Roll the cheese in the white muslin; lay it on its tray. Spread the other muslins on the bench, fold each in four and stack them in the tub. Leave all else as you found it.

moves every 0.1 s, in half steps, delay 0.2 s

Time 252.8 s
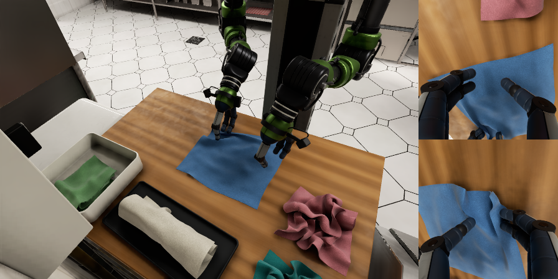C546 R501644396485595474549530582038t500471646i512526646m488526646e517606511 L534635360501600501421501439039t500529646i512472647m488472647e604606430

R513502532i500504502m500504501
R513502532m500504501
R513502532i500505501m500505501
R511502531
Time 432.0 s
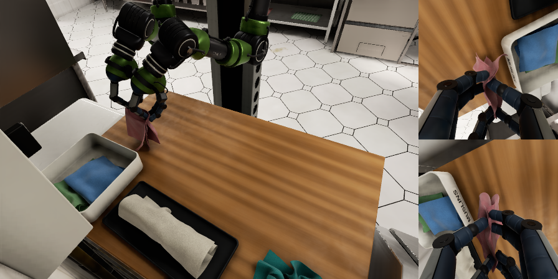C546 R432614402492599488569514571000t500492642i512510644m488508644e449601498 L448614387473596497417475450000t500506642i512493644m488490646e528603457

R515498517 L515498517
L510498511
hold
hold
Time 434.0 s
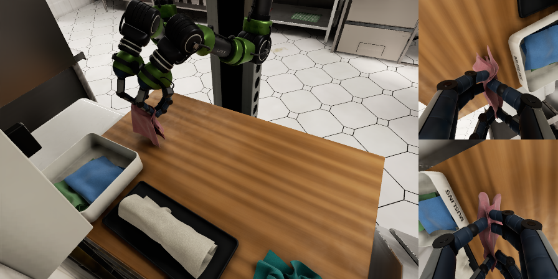C546 R435614405493599488568514572000t500492642i512510644m488508644e450602501 L451614390474597496416476451000t500506642i512493644m488490646e530604459

R465504466498504503500 L466504464500498504500
R464508463498504503500 L464506463
R464508463501504503500 L464506463
R463512465 L464512463499502502500
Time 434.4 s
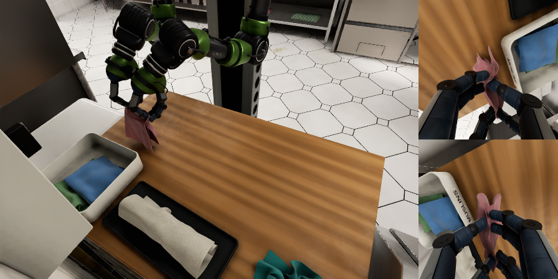C546 R430615401492599487570515570000t500492642i512510644m488508644e449601498 L447615386473596496417475451000t500506642i512493644m488490646e527603456

R465516466 L464514463
R467518467499502502500 L466518464501504503500
R467518467499502502500 L465518466
R465518466501504503500 L465518466500502504500
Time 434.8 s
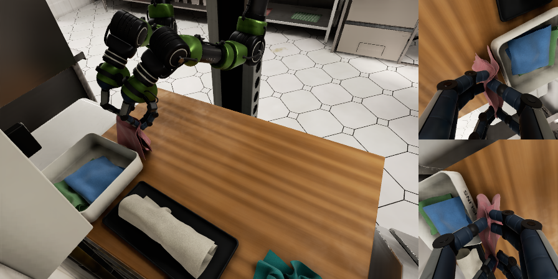C546 R425617394490599488571515569000t500492642i512510644m488508644e447599493 L441617379472596496417474451000t500506642i512493644m488490646e523600451

R464518467 L465516466
R462516466 L463516465
R462516466499502502500 L463514465498500503500
R463514465499502502500 L463514465
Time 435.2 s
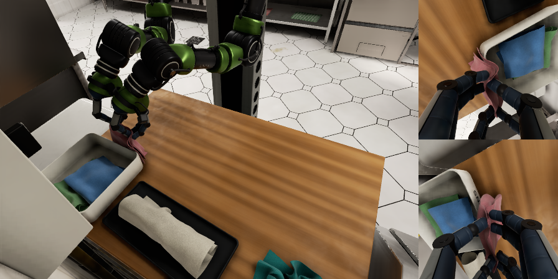C546 R419620389489599489572516568000t500492642i512510644m488508644e446596488 L435620374471596497416473452000t500506642i512493644m488490646e520598447

R463514465 L465514466498498503500
R463514465 L465514466
R463516465 L465516466
R463516465499500502500 L464514463
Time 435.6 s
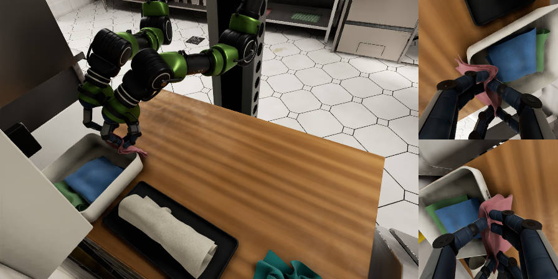C546 R414623383489599489572516567000t500492642i512510644m488508644e444594484 L429623368470595496417472452000t500506642i512493644m488490646e516595442

R463514465 L466514464
R462514466 L466514464499500502500
R463514465 L466514464
R465516466 L467516467
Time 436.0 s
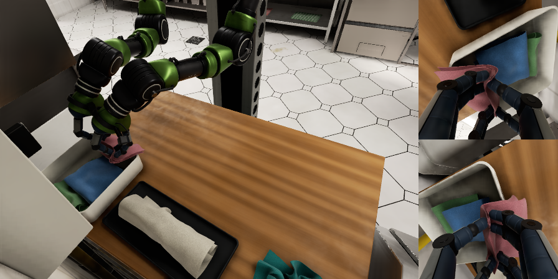C546 R408625377488599489572516567000t500492642i512510644m488508644e441590479 L424625362469595496417471452000t500506642i512493644m488490646e512591438

R465518466 L468516465
R465518466 L468518465
R468520465501502503500 L468520465
R468522465502502504500 L469522466
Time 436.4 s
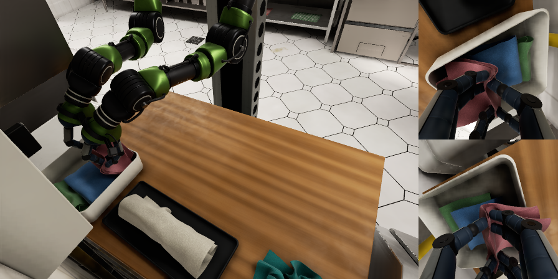C546 R402628371488599489572516567000t500492642i512510644m488508644e438586474 L418628356469595496417471452000t500506642i512493644m488490646e507586432

R469522466 L471522464501500503500
R471522467503500507500 L474520467
R473520471503498507500 L474518469502498504500
R478516474503498507500 L480514475502498504500
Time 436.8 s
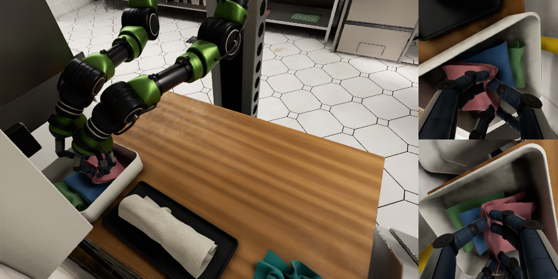C546 R397632365487599490573516567000t500492642i512510644m488508644e436580467 L413632350469595496417471452000t500506642i512493644m488490646e502578426

R483510482501498506500 L486510481502498504500
R490504489 L494504491502498504500
R495500497501498503500 L499500497
hold
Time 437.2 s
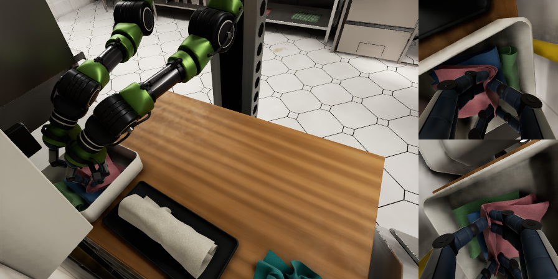C546 R393635360484598492571517568000t500492642i512510644m488508644e434573461 L409635345467594497418470451000t500506642i512493644m488490646e497569420

hold
hold
hold
R499500502 L501498503
